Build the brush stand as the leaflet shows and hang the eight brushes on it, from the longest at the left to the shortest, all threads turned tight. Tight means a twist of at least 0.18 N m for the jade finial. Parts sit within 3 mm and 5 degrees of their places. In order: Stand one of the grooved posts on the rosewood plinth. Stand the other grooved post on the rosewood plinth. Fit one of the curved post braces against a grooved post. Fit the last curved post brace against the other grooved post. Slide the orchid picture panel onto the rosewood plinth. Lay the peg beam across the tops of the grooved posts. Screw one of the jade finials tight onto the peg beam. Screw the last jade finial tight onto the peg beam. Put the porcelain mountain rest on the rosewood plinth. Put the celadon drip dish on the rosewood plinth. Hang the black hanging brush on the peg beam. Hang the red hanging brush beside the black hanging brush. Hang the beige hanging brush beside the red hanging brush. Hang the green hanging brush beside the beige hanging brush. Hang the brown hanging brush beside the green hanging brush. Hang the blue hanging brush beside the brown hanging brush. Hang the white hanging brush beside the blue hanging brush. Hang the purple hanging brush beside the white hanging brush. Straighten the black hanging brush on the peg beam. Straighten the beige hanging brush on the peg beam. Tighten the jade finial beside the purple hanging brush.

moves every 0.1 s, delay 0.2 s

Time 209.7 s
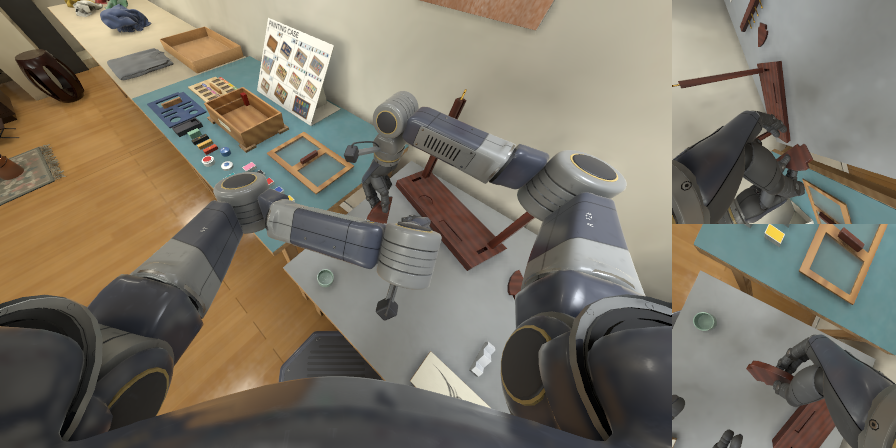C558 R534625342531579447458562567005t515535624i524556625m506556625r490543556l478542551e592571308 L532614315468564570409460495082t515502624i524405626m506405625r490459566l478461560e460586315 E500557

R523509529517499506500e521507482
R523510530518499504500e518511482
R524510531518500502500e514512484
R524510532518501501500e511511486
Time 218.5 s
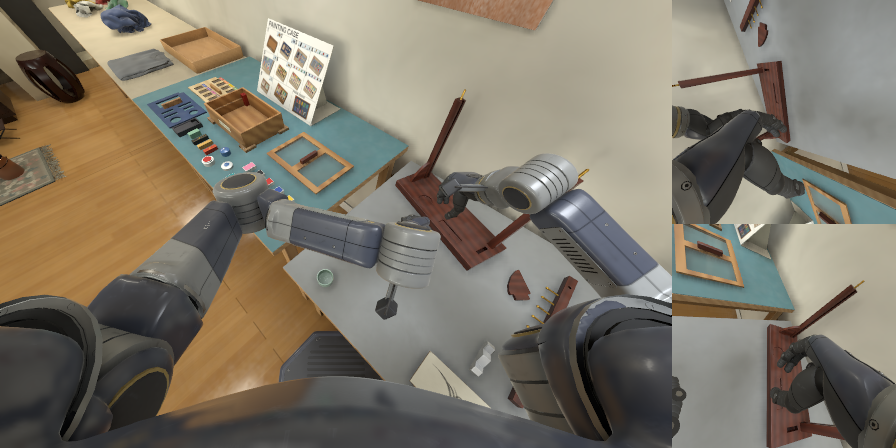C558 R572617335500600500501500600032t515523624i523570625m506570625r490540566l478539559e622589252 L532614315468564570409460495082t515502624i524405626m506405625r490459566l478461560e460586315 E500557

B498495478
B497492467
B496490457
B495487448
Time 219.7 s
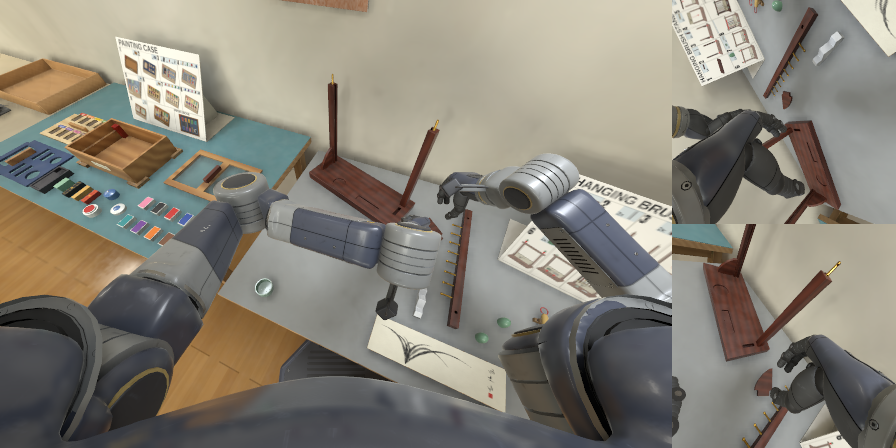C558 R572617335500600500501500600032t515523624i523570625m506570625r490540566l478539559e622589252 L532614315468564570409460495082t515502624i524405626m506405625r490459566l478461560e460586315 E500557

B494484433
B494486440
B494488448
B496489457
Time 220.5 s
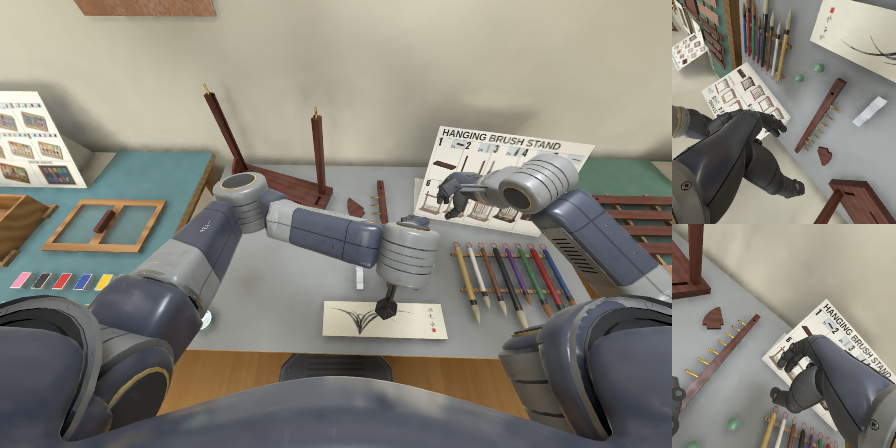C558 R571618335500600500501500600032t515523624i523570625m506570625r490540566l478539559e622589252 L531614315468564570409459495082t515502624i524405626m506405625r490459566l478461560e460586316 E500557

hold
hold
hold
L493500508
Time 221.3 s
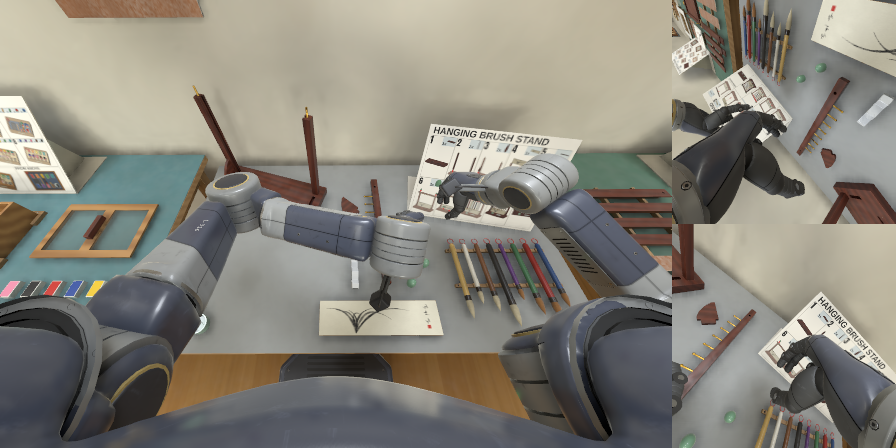C558 R571618335500600500502500600037t515521624i523573625m506573625r490540566l478539559e621590255 L527614321468564570409459495082t515502624i524405626m506405625r490459566l478461560e451587316 E500557

R468521519500512499500 L465501517
R465523520500514499500 L461502504e460503491
R463524521501514500500 L459502492e459504488
R462524521501514500500 L458502484e460507484
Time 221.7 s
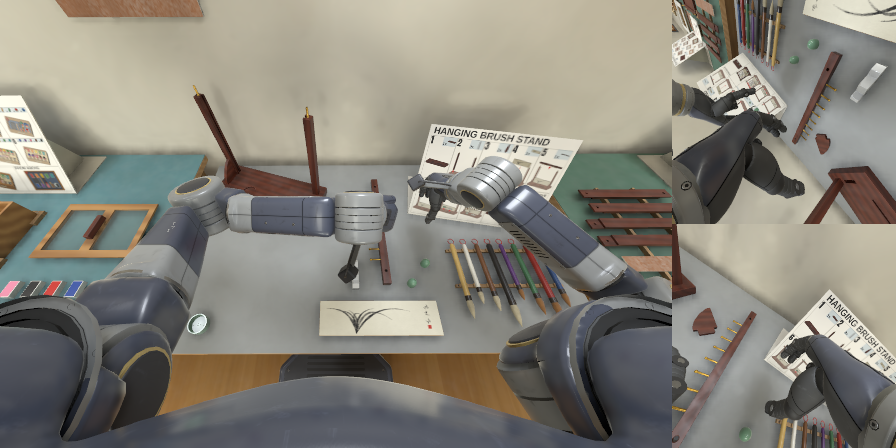C558 R559626343500600499518501598073t515503624i523591625m506591625r490540566l478539559e614595273 L514615330468564570409460495082t515502624i524405626m506405625r490459566l478461560e433589314 E500557

R463524521501514500500 L458502480e460506482
R463524522501514500500 L459502479
R463525522500514500500e457506534 L461502480
R463525522500514499500e455503531 L467502484
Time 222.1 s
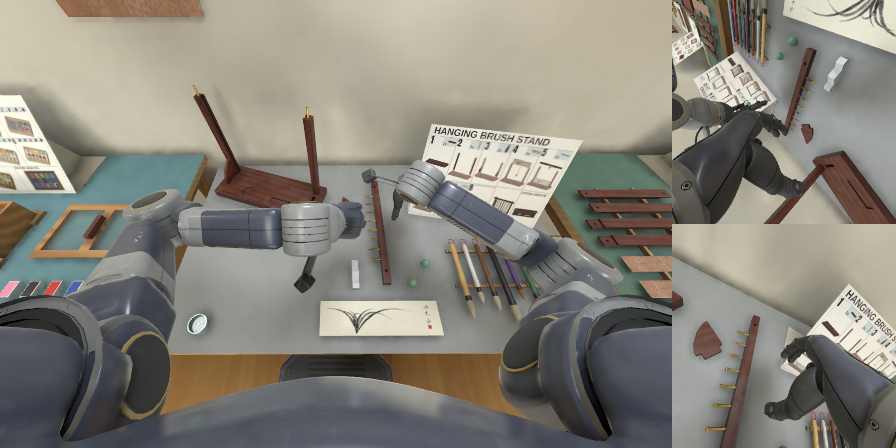C558 R546636352500600500536500593074t515502624i523591625m506591625r490540566l478539559e602599286 L498616325469564570408460495082t515502624i524405626m506405625r490459566l478461560e420591308 E500557

R464524522501514500500e453503527 L474502488
R465523521501513500500e452502522 L485501493
R467522520501513500500e452500518
R473519516501511500500e458498514
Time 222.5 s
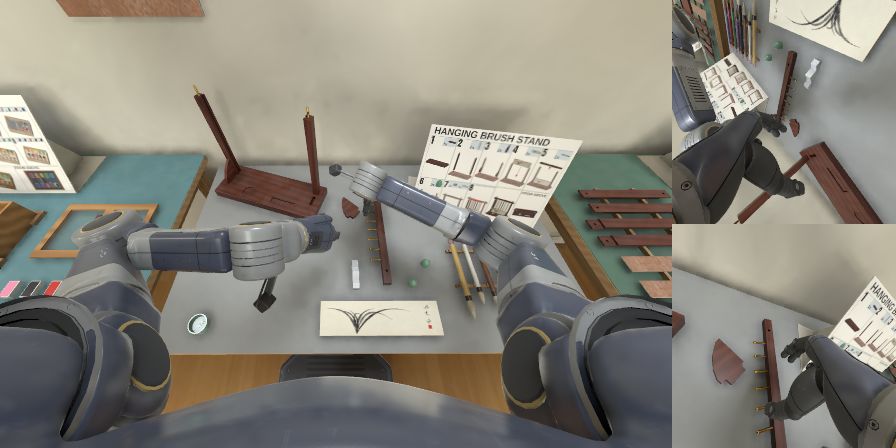C558 R528649364500600500558500582074t515502624i523591625m506591625r490540566l478539559e578601303 L483617318468564570408460495082t515502624i524405626m506405625r490459566l479461560e403592297 E500557

R479514513501508500500
R488507507501504501500
hold
R501499499500500500500
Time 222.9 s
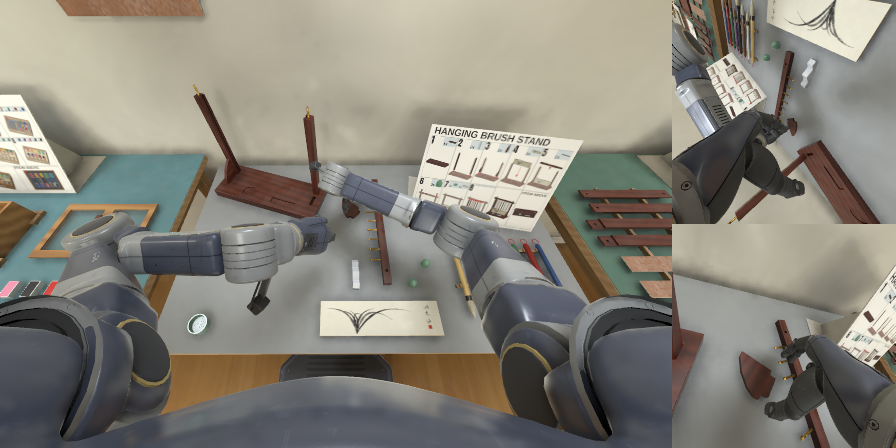C558 R518656370501600500569500573074t515502624i523591625m506591625r490540566l478539559e565601307 L482617318468564570409460495082t515502624i524405626m506405625r490459566l479461560e404592297 E500557

R501499499
hold
hold
hold
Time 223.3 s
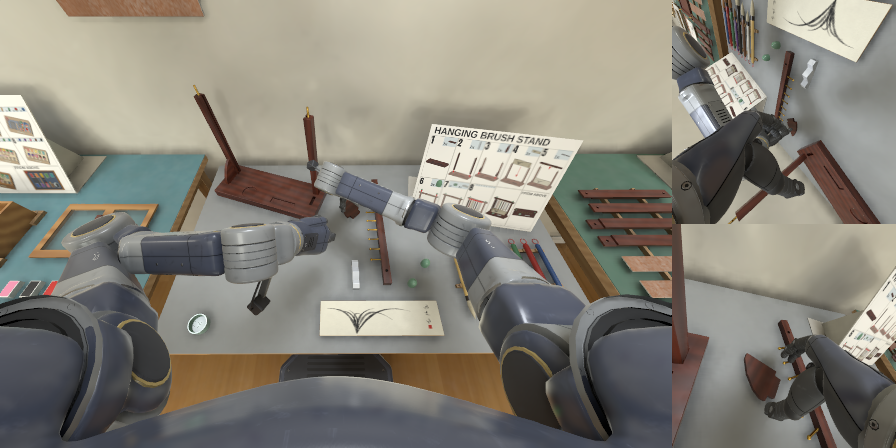C558 R517656371501600500569500572074t515502624i523591625m506591625r490540566l478539559e563601307 L482617318468564570409460495082t515502624i524405626m506405625r490459566l479461560e404592297 E500557

R502499499
R503500499 L502500499
hold
hold
hold
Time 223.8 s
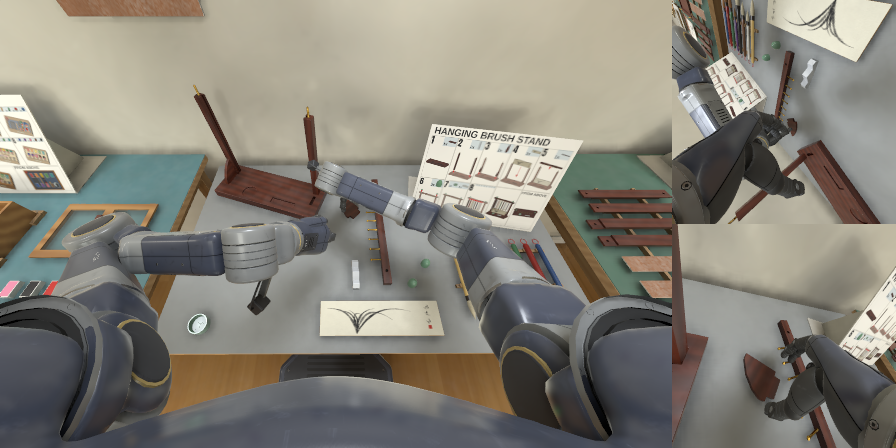C558 R517657371501600500569500572074t515502624i523591625m506591625r490540566l478539559e564601307 L483617318468564570409460495082t515502624i524405626m506405625r490459566l479461560e404592297 E500557

R500506499
R500513500t500501500i500499500m500499500
R499518500
R499520499
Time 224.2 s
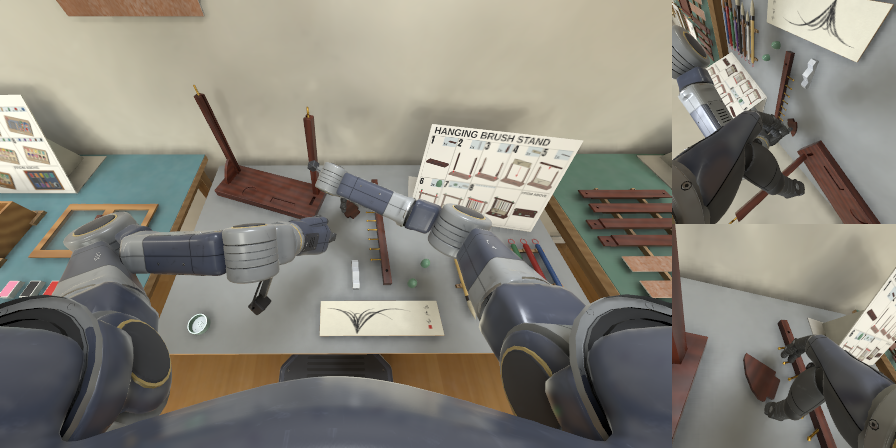C558 R517659371501600500569500572074t515502624i523591625m506591625r490540566l478539559e563602307 L483617318468564570409460495082t515502624i524405626m506405625r490459566l479461560e404592297 E500557

R500518499
R501514499
R500510499
R500507499t500505500i500496500m500496500
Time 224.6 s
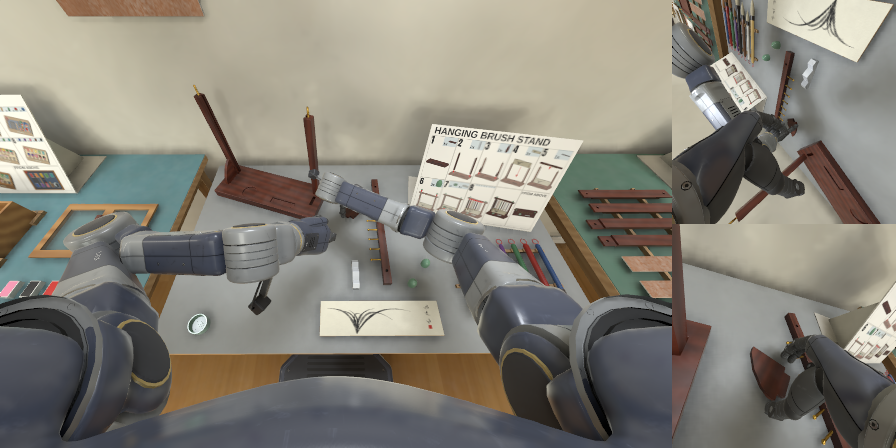C558 R517666371501600500569500572072t515503624i523590625m506590625r490540566l478539559e561604305 L483617318468564570409460495082t515502624i524405626m506405625r490459566l479461560e404592297 E500557

Rt500506500i500495500m500495500
R501501498500500501500t500506500i500495500m500495500
Rt500506500i500495500m500495500
Rt500506500i500495500m500495500
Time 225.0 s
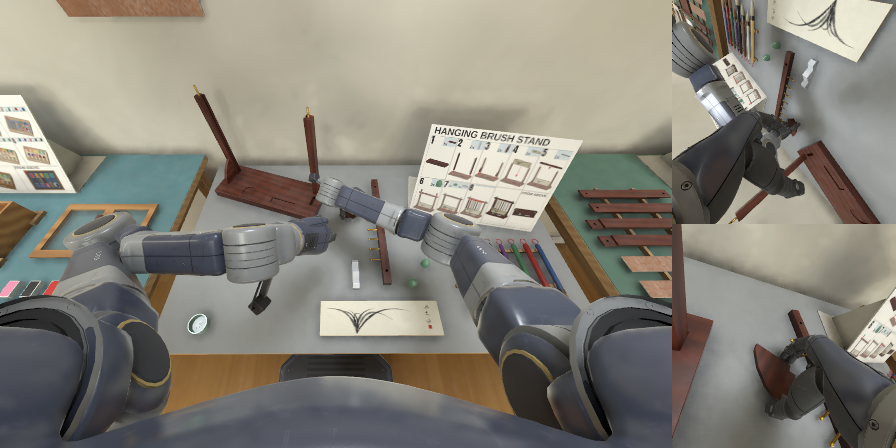C558 R517669371501600500569499572067t515505624i523587625m506588625r490540566l478539559e560605305 L483617318468564570409460495082t515502624i524405626m506405625r490459566l479461560e404592297 E500557

Ri500495500m500495500
Rt500505500i500495500m500495500
Rt500500501i500495500m500501500
Rt500503500i500499500m500499500
Rt500508500i500498500m500497500r500500498l501500499
Rt500512499i500496500m500494500r500500497l501500497
R500501499t500513499i500495500r500500497
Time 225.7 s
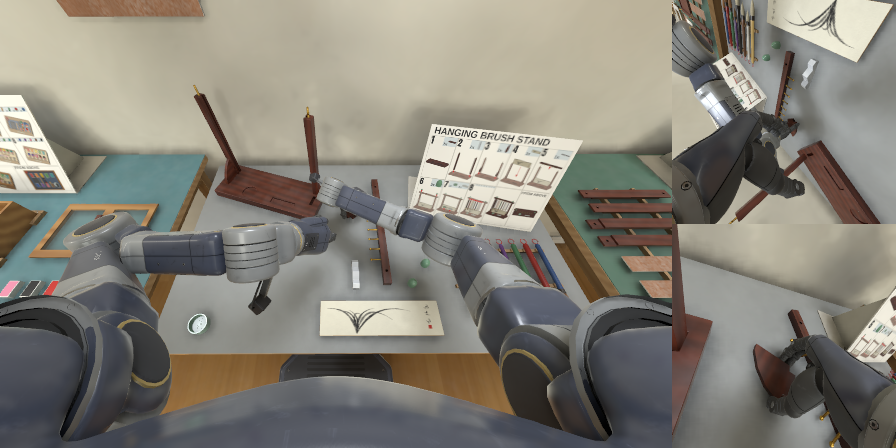C558 R517669371500600500569500572057t515510624i524582625m506583625r490540566l478539559e561605305 L483617318468564570409460495082t515502624i524405626m506405625r490459566l479461560e404592297 E500557

R501496499i500494500m500494499r500500497l501500497
R501489499t501512499i500493499m500493499r500500497e503494504
R501478499r500500497l500500498
R500472499
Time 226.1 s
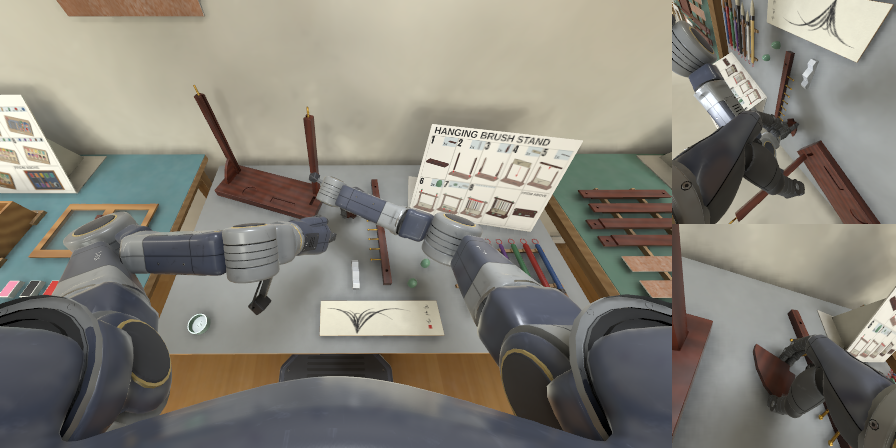C558 R517668371500600500569500572055t515512624i524582626m506583625r490540562l479539556e561605305 L483617318468564570409460495082t515502624i524405626m506405625r490459566l479461560e404592297 E500557

R500471499i499494500r500501497l500500498
R500475499
R500486499r500501498l500501498
hold
